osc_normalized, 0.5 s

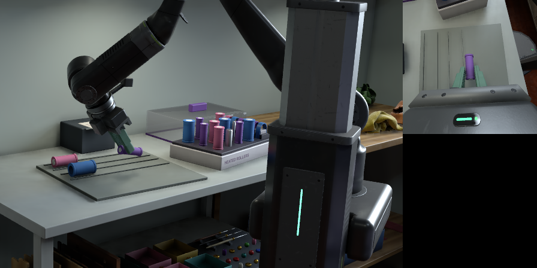R 19 512 81, 49 -25 -84, -45 -89 0, 21. Base. Camera -1404 -274 514, 90 37 -23, 39 -92 6

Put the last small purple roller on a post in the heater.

[0.617, -0.208, 0.266, 0.206, 0.493, 0.187, 0.99, 0.000, 0.000, 0.000]
